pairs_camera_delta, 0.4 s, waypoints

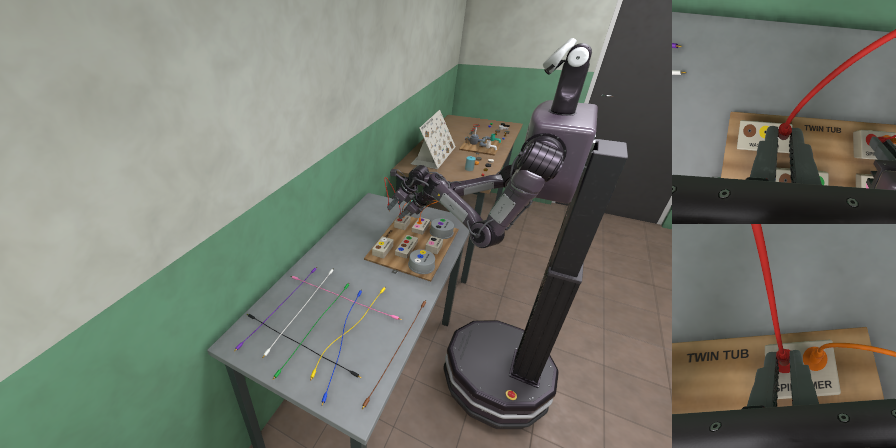R 333 -44 1860, -50 50 71, 51 -50 70, 11. L 244 -80 1627, -43 56 70, 51 -49 71, 11. Base. Camera 1095, -4 -83 -56

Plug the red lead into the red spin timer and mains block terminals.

R: position x=+0 y=+3 z=+2 grip=-11 | L: position x=+0 y=+0 z=+0 rotation rx=+0.1 ry=+0.0 rz=-0.1 grip=-11 | base forward=+0 left=+0 turn_left=+0.0
